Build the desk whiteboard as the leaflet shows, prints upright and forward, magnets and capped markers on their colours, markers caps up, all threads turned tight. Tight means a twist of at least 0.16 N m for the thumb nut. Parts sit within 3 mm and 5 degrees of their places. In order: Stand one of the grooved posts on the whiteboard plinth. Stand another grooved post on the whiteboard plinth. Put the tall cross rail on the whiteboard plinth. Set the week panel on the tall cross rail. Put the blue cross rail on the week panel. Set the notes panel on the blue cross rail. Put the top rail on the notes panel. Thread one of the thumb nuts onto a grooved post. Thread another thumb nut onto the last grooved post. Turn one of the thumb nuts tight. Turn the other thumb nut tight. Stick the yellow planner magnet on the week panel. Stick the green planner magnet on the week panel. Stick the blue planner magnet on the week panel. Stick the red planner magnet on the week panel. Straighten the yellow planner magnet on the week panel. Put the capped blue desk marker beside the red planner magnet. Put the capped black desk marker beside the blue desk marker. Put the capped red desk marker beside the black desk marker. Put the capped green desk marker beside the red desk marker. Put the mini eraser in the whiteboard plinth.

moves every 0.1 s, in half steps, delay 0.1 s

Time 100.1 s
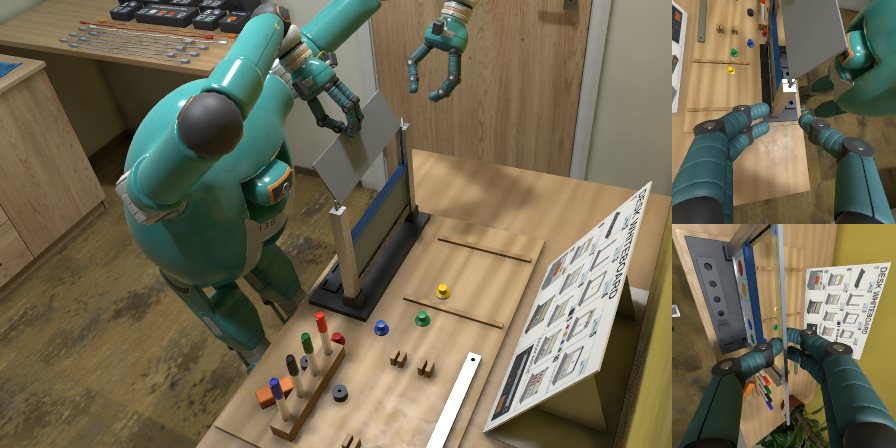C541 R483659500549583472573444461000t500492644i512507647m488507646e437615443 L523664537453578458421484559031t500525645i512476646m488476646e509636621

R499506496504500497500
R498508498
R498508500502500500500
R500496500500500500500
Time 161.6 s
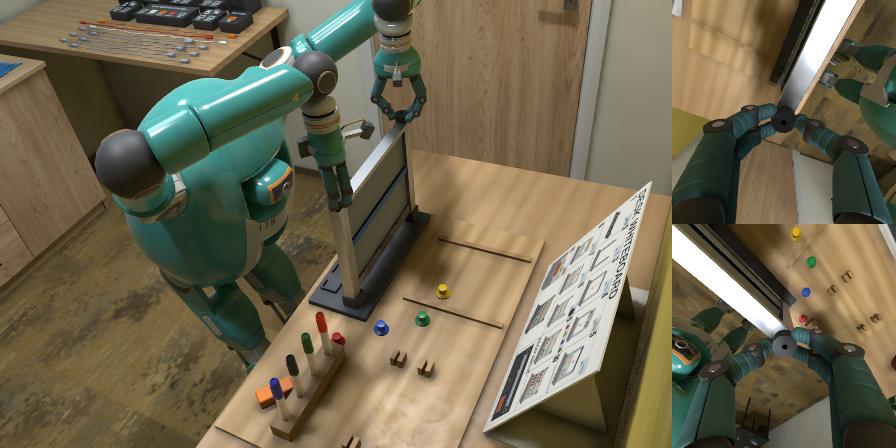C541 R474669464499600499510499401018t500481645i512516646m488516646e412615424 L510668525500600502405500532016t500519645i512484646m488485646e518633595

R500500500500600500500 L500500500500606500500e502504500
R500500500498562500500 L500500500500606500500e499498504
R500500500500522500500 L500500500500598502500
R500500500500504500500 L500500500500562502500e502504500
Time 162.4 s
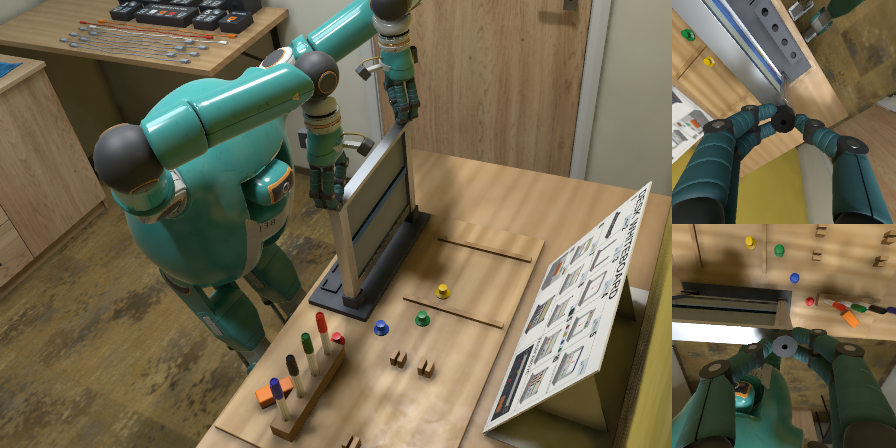C541 R474669464498600499462499407018t500481645i512516646m488516646e411613426 L510668525502600501465500594016t500519645i512484646m488485646e519634595

R500498500499498496500t500504499i500497499m500497499 L500498500500498500500t500495499i500504499m500504499
R498496500499496494500t500499500i500501500m500501500 L500498500500496500500t500501500i500499500m500499500
R498498500499494496500t500498500i500502500m500502500 L498498498500494500500t500502500i500498500m500498500
R500498500500490498500t500497500i500503500m500503500 L498500500500490500500t500503500i500497500m500497500
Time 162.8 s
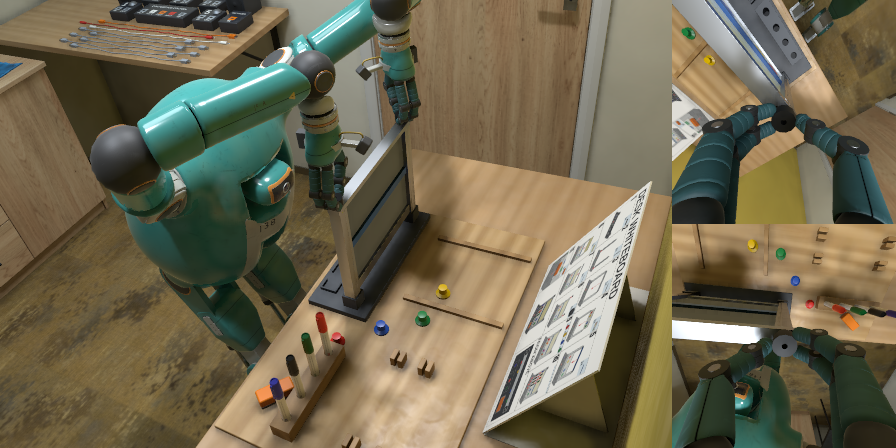C541 R474669464501600499465499406022t500479645i512518647m488517647e410613425 L510668525502600501462500593021t500521645i512482646m488483647e518634595

R500498500500474500500t500496500i500504500m500504500 L500498500500474500500t500503500i500496500m500496500
R500498500500454500500t500493500i500508500m500509500 L502498500500452500500t500508500i500491500m500489500
R500498500500426500500t500495500 L500498500500426500500t500505500m500491500
R500498500498402500500 L500500500502402500500e490482504
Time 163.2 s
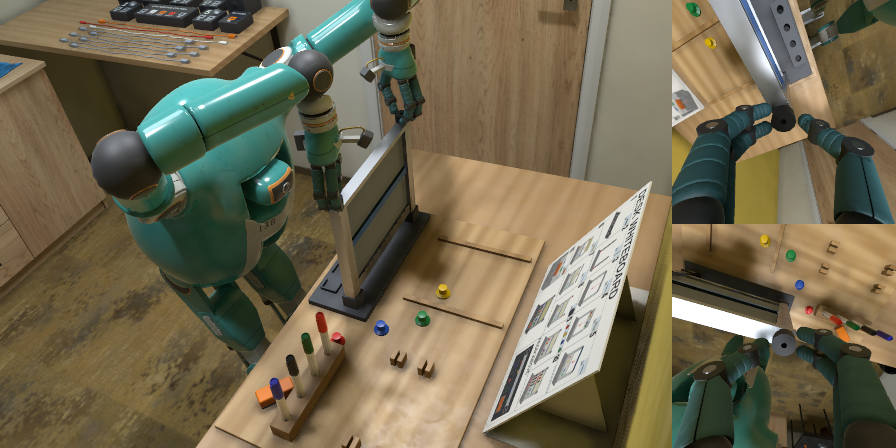C541 R474668464502600499500499400035t500473645i512525647m488525647e411616423 L510668525501600501432500573035t500527645i512475646m488475647e518633595

R500500500498394500500 L500500500502394500500
R500500500498390500500e510520488 L500500500500390500500e489480506
R500502500498390502500 L500500500500390500500
R500500500500392502500 L500498500500392500500
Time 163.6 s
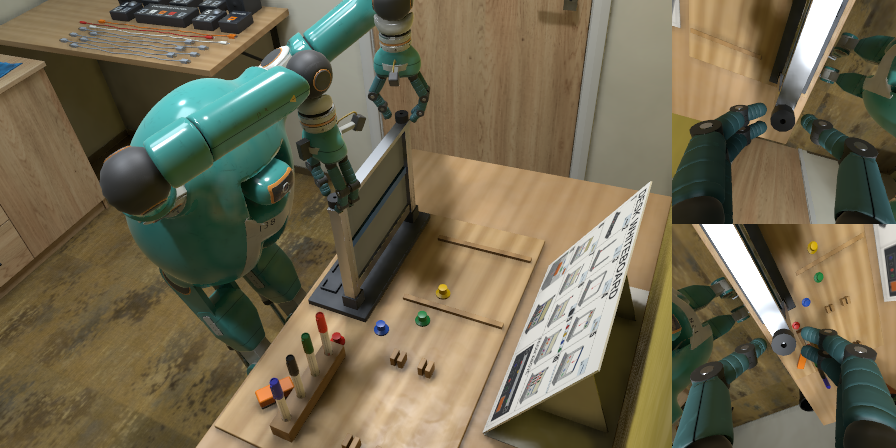C541 R474668464502600500573499432038t500472645i512527647m488527647e413620420 L509668525500600502400500500037t500528645i512473646m488473647e515629596

R500500498500392500500e508520489 L502500500500390500500e487482506
R500500498500392500500 L502502500502390500500
R500500500498390500500 L498500500502392500500
R502500500498390500500e513518494 L500500500502392500500e487482508
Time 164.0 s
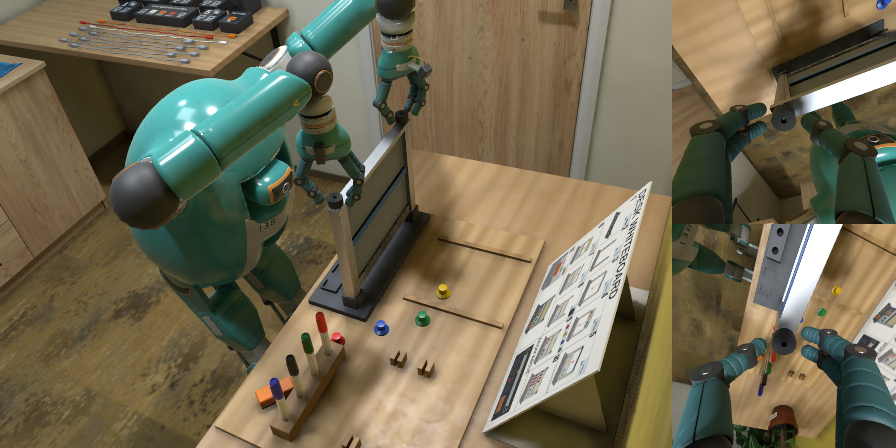C541 R474668464501600501600499509038t500472645i512527647m488527647e416625418 L509668525498600501433500426037t500528645i512473646m488473647e513626597

R502500500498392500500 L500500500502392498500
R500500502500392500500 L500498500500390498500
R500502502500390502500e515520493 L500500500500390500500e487484508
R500500500498390500500 L500500500502390500500
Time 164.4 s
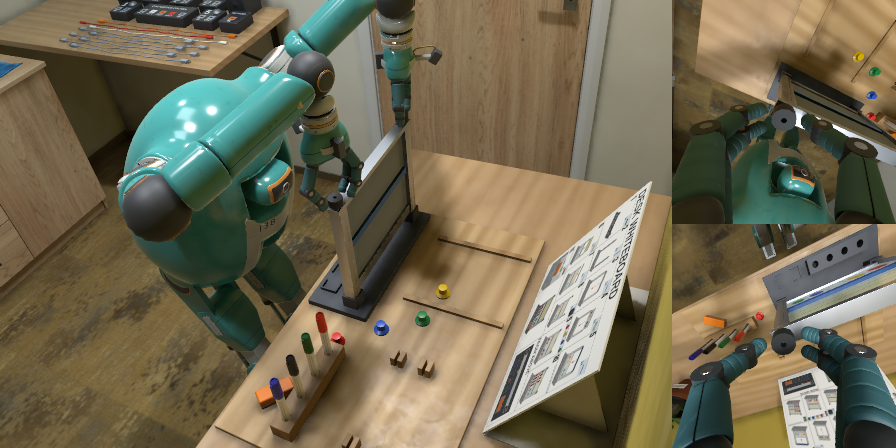C541 R474668464500600502568498573038t500472645i512527647m488527647e418629416 L510668525498600500499500400037t500528645i512473646m488473647e511623599

R500500500498392500500 L500500502502392500500
R500502500498392500500e516520497 L500502500500392500500e483482509
R500500500500390500500e506508499 L500500500500390500500
R498500500500390500500e502500502 L498498500502390500500e494494503
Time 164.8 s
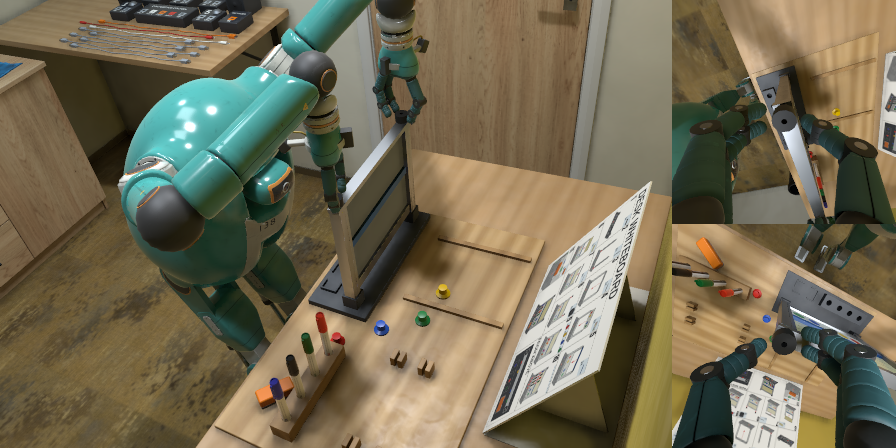C541 R474668464499600501492499600038t500472645i512527647m488527647e421633415 L510668525498600498573500432037t500528645i512473646m488473647e508619600

R500500500498392500500e500496502 L500500500502392500500
R502500500498392500500e503498504 L502502500502392500500e502502500
R500498500498392500500e501494504 L500498500502392500500
R500502500500390500500e500500500 L500502502502392500500e502504500
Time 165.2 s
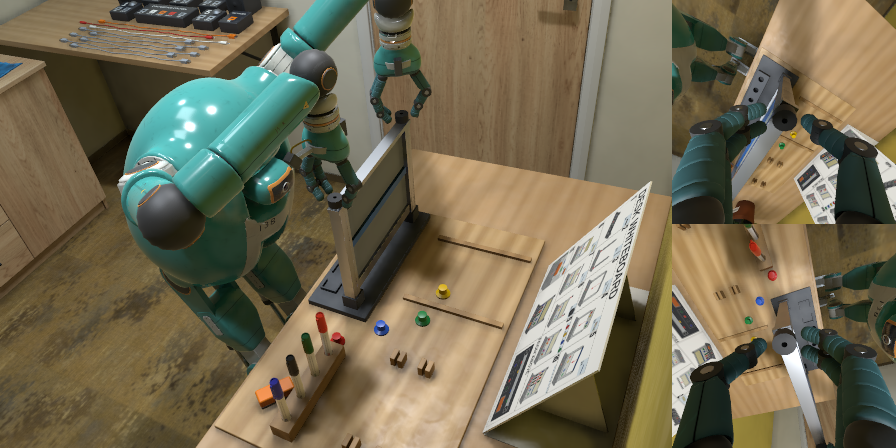C541 R474669464499600500415499553038t500472645i512527647m488527647e422633416 L510668525500600499598500518037t500528645i512473646m488473647e506617600

R500500500500390500500e498498500 L498500500500390498500
R500502500498398500500e500500500 L500504500500398500500
R500500500500436500500 L500500500500436500500
hold
